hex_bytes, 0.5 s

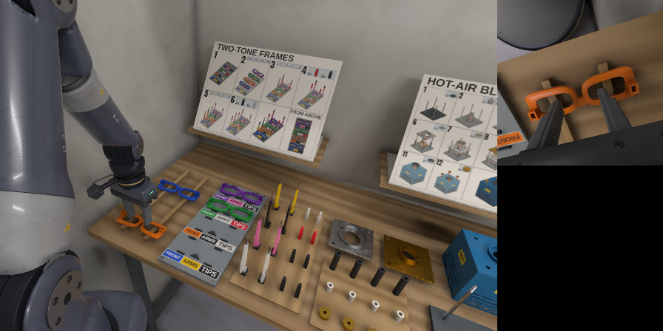R -258 526 508, 0 100 0, -91 0 40, 46. Camera 568, 4 55 83, 100 -8 0

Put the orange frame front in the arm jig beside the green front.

7F17FB865800800800946
